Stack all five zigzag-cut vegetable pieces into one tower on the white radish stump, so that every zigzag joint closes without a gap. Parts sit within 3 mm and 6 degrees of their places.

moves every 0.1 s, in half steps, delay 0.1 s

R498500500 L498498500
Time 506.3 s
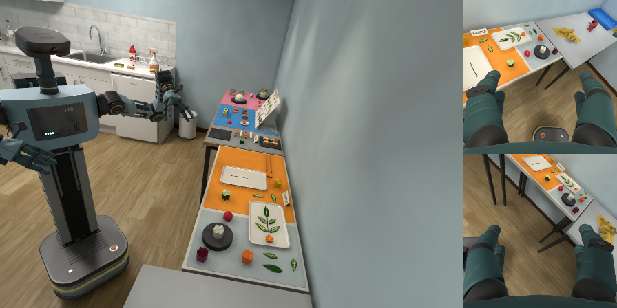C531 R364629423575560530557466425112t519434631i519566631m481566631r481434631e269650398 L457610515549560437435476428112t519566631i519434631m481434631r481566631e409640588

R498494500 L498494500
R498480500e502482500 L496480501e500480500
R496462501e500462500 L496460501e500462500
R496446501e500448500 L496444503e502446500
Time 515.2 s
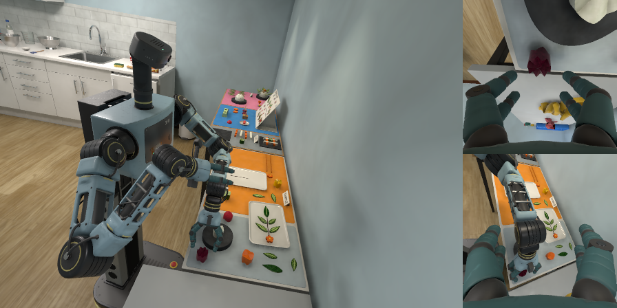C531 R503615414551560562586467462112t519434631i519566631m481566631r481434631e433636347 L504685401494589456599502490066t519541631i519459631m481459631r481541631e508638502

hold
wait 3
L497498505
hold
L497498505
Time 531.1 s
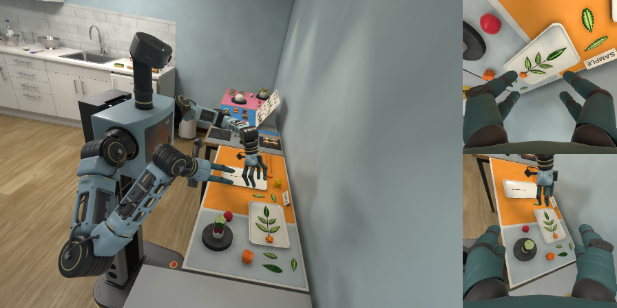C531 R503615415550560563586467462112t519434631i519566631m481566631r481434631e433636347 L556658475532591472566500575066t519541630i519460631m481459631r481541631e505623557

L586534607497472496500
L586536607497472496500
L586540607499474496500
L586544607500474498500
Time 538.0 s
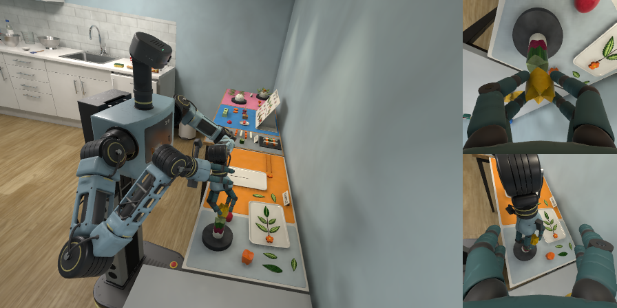C531 R503615414551560562586467462112t519434631i519566631m481566631r481434631e433636347 L518662426521590462588500548029t519522631i519478631m481478631r481523631e513635520

hold
hold
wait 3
L499500506
hold
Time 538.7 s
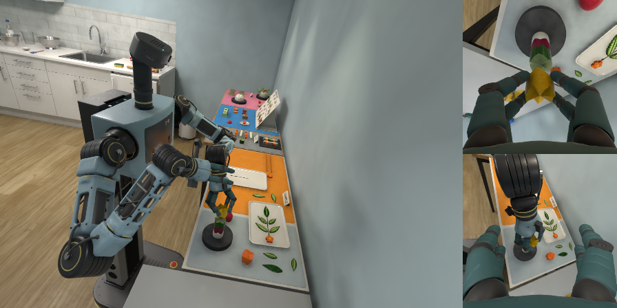C531 R503615414551560562586467462112t519434631i519566631m481566631r481434631e433636347 L516662425521590461588500547029t519522631i519478631m481478631r481523631e513635519

hold
hold
hold
L498512502
L498526502
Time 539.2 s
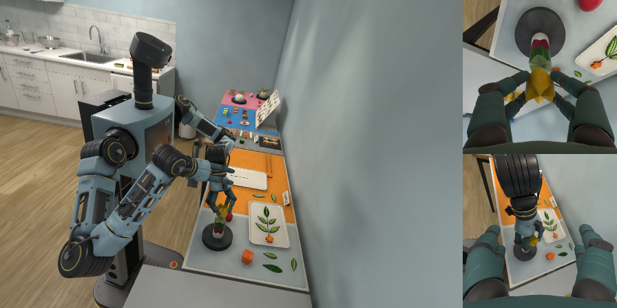C531 R503615414550560562586467462112t519434631i519566631m481566631r481434631e433636347 L517663426521590461588500547029t519522631i519478631m481478631r481523631e513635520

L498536502
L499536504
L499530504498500500500
L498522502
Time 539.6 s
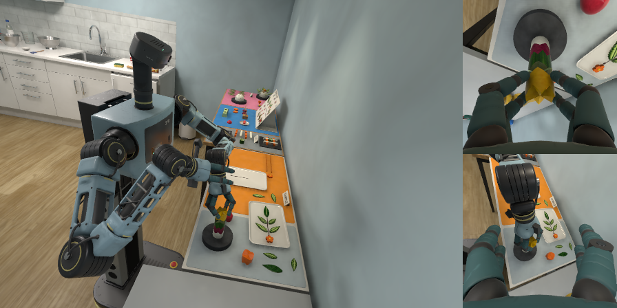C531 R503615414550560562586467462112t519434631i519566631m481566631r481434631e433636347 L517667426521590462588500547029t519522631i519478631m481478631r481523631e512637521

L498514502
hold
hold
hold
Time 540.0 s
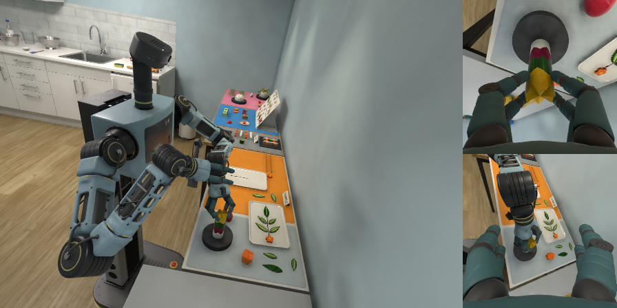C531 R503615415551560562586467462112t519434631i519566631m481566631r481434631e433636347 L517670426520590461588501547028t519522631i519478631m481478631r481523631e511638522

L500500502t500497499i500505498m500505498r500495498
L498496502t500499500i500502500m500502500r500498500
L498492502t500501500i500499500m500499500r500501500
L498482502t500503500i500497500m500497500r500503500
L498464502t500505500i500495500m500495500r500505500
L500444502t500517500i500482500m500483500r500517500
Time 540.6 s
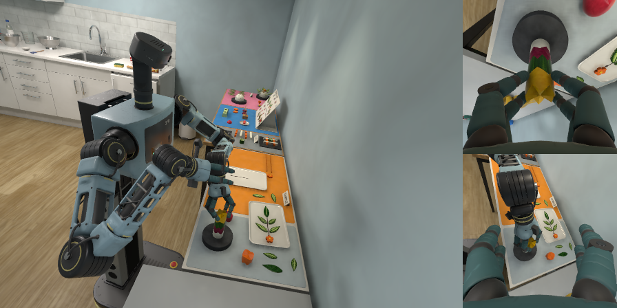C531 R503615414550560562586467462112t519434631i519566631m481566631r481434631e433636347 L517670426520590461588501547031t519524631i519476631m481476631r481524631e511637522

L509418505m500484500
L525400507i500487500
L555404506
L587428504
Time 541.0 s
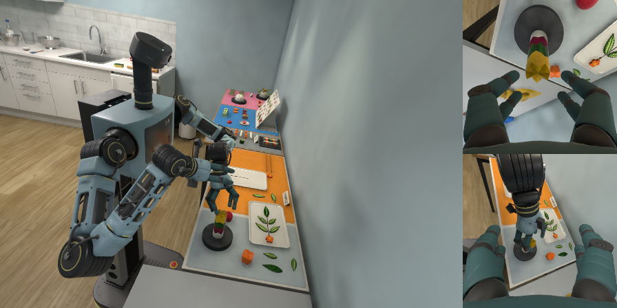C531 R503615415551560562586467462112t519434631i519566631m481566631r481434631e433636347 L518660426521590461588501548060t519538631i519462631m481463631r481537631e514633520

L608476489500498498500
L611522470
L594562452
L576588437
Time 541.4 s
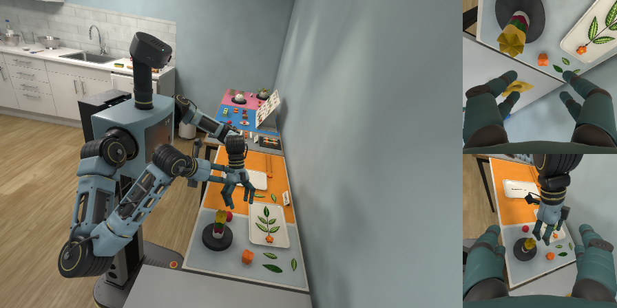C531 R503615415551560562586467462112t519434631i519566631m481566631r481434631e433636347 L532650426520590461588501548065t519541631i519459631m481459631r481541631e517627518

L555604428
L538612424497498496500
L522614426
L511614434
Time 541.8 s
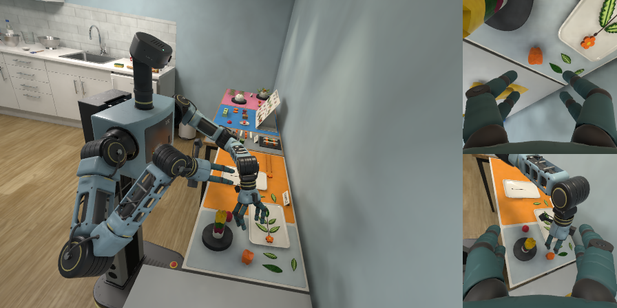C531 R503615414551560562586467462112t519434631i519566631m481566631r481434631e433636347 L545667413521590461588501548065t519541631i519459631m481459631r481541631e515630508

L503600451
L498580470
L496550486
L497526496
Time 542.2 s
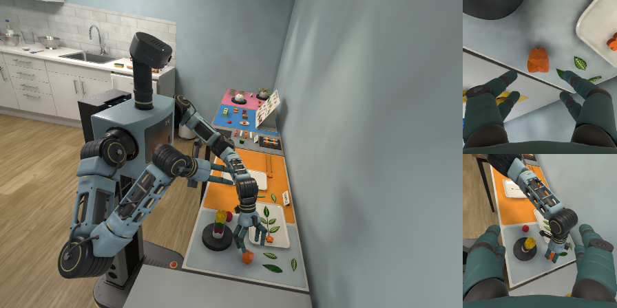C531 R503615414551560562586467462112t519434631i519566631m481566631r481434631e433636347 L547683404521589461587500548065t519541631i519459631m481459631r481541631e510634498

hold
hold
hold
hold
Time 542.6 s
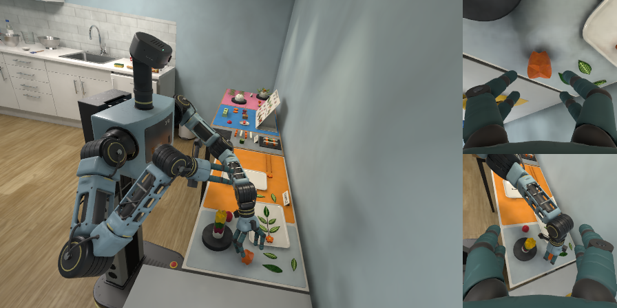C531 R503615414551560562586467462112t519434631i519566631m481566631r481434631e433636347 L547687403522589460587500549065t519541631i519459631m481459631r481541631e509635497

L498512500t499488500i500512500m500512500r500488500
L498526500
L498544502498500498500t500488500i500512500m500512500r500488500
L498552502t500489500i500512500m500512500r500488500
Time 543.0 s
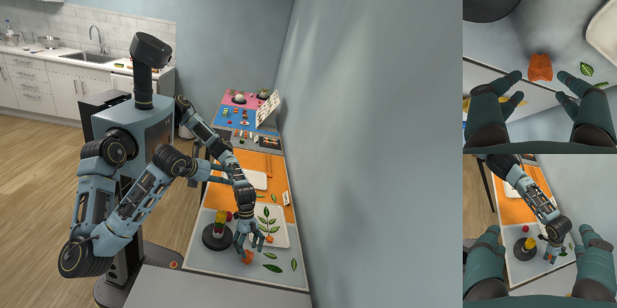C531 R503615414551560562586467462112t519434631i519566631m481566631r481434631e433636347 L547689403522589460587500549047t518531631i519468631m481468631r481532631e509636497

L496550503t500497499i500504499m500504499r500496499
L496538503t500494499i500509498m500509498r500491498
L498522502t500499500i500501500m500501500r500498500
L498510502t500496500i500506499m500506499r500493499
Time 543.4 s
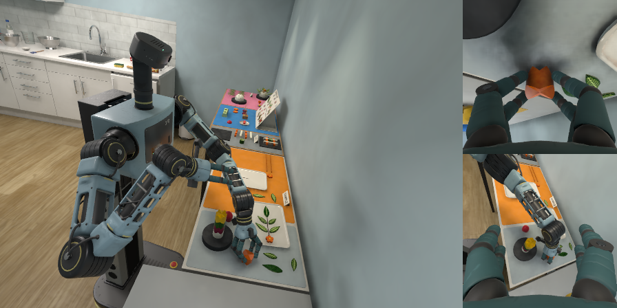C531 R503615414551560562586467462112t519434631i519566631m481566631r481434631e433636347 L547697403523589460587500549031t518524630i519476630m481476630r481524630e507638496

Lt500495499i500506499m500507499r500493499
Li500507499r500492498
Lt500495499
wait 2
L498482502
L499462504
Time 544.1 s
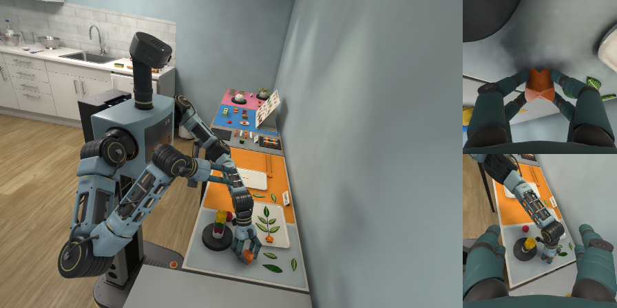C531 R503615414551560562586467462112t519434631i519566631m481566631r481434631e433636347 L547698403523589460587500549029t519522631i519477630m481477630r481522631e506638496

L499432506500502500500
L498408514
L496392531500504500500
L494386547502506500500e535466552
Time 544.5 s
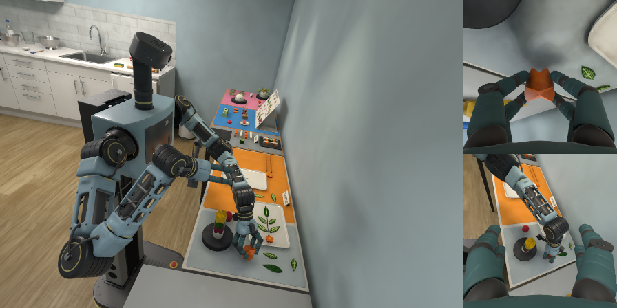C531 R503615414550559563586467462112t519434631i519566631m481566631r481434631e433636347 L547689403523589460588500548029t519522631i519477631m481477631r481522630e509636498

L489390564502508500500
L478396576502508502500
L463408584502508502500
L447418586502508502500
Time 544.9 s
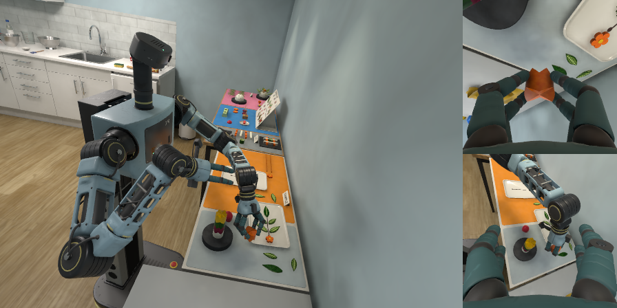C531 R503615414550559563586467462112t519434631i519566631m481566631r481434631e433636347 L545671412521589459589499545029t519522631i519477631m481477631r481522630e514632508

L426432577502508502500i500507498m500507498r500494499
L406444564502508502500
L395460541502508502500
L392472521
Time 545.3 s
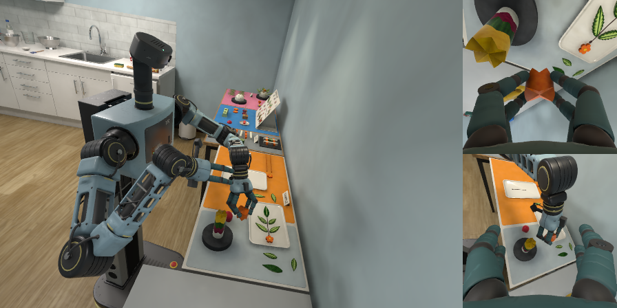C531 R503615415550559563586467462112t519434631i519566631m481566631r481434631e433637347 L534659424520589459591499541029t519522631i519477631m481477630r481522631e515630520

L408484505502504502500
L427490496500504502500
L455496496
L477498497500502502500
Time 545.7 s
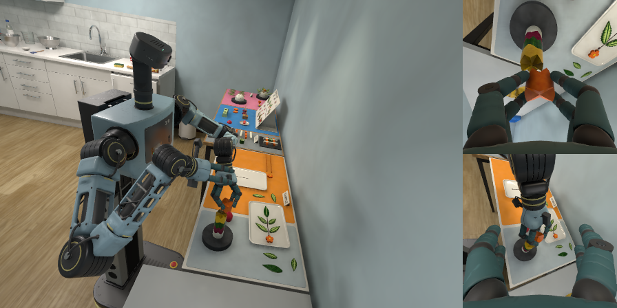C531 R503615414550560563586467462112t519434631i519566631m481566631r481434631e433636347 L519655426518589459592499539029t519522631i519477631m481477630r481522631e515631521

hold
hold
hold
L498512502
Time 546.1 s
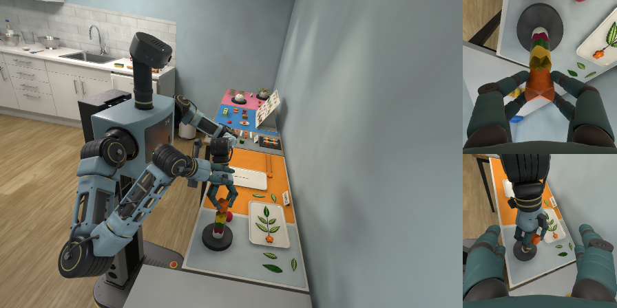C531 R503615414550560562586467462112t519434631i519566631m481566631r481434631e433636347 L516655426517590459592500538029t519522631i519477631m481477630r481522631e515631520

L498526502
L498536502500498498500
L500534502
L498528502
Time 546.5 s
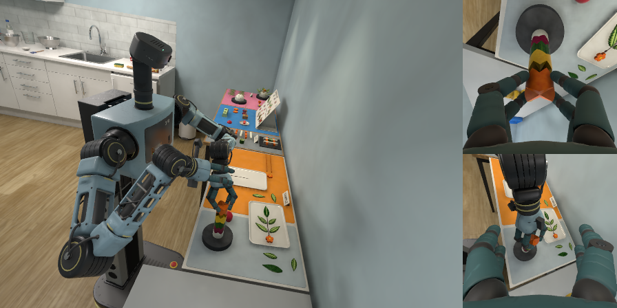C531 R503615414550560562586467462112t519434631i519566631m481566631r481434631e433636347 L516659426518590459592499538029t519522631i519477631m481477630r481522631e514633520

L498522502
L498512502
hold
hold
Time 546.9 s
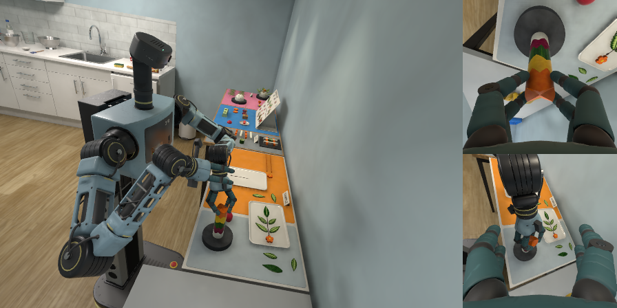C531 R503615415551560562586467462112t519434631i519566631m481566631r481434631e433636347 L517663426518589459592499539029t519522631i519478630m481478630r481522631e513634521

hold
Lt500498499i500503499m500503499r500497499
L498498502t500501500i500499500m500499500r500499500
L498492502t500502500i500498500m500498500r500502500
L498484502t500504500i500496500m500496500r500504500
L498468502t500511500i500489500m500489500r500512500
L501450506t500517500i500482500m500483500r500518499
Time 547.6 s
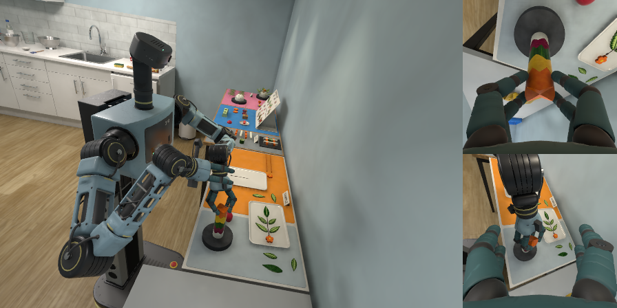C531 R503615414550560562586467462112t519434631i519566631m481566631r481434631e433636347 L517662426518590459592499539033t519525631i519475630m481475630r481524631e514634521

L507434523502498502500i500486501m500486501r500515500
L514430544t500508500r500509500
L527458575504498501500
L534498600504498501500
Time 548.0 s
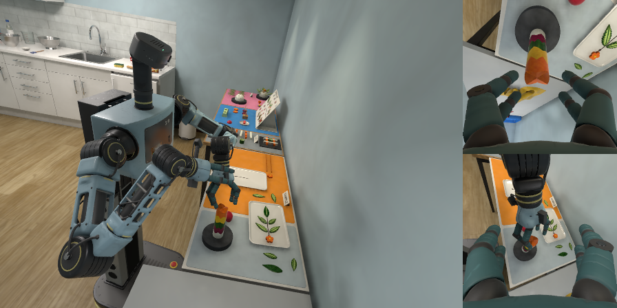C531 R503615414551559563586467462112t519434631i519566631m481566631r481434631e433636347 L518653428518590460592499539064t519540631i519460631m481461631r481540631e515630522

L537544608505498503500
L534576600505498503500
L530600585506498503500
L524616567506498503500
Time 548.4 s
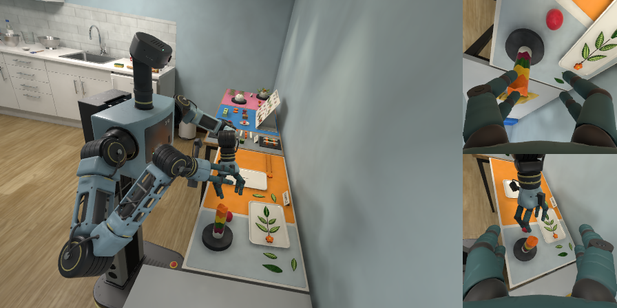C531 R503615415550559563586467462112t519434631i519566631m481566631r481434631e433637347 L523656444517591462592500540065t519541631i519459632m481460631r481541631e512630538

L517622550506498503500
L509620535
L503604522504498501500
L500582514
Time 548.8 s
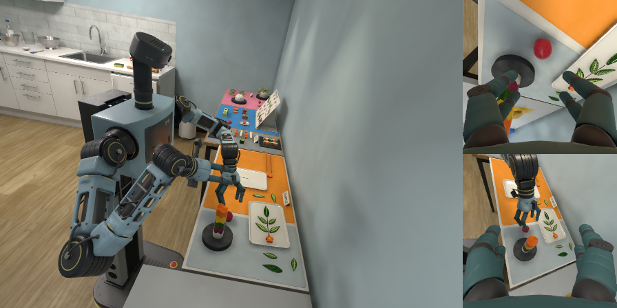C531 R503615415550560562586467462112t519434631i519566631m481566631r481434631e433636347 L527676454516592465591500541065t519541631i519459632m481460631r481541631e505634548

L499550508
hold
hold
hold
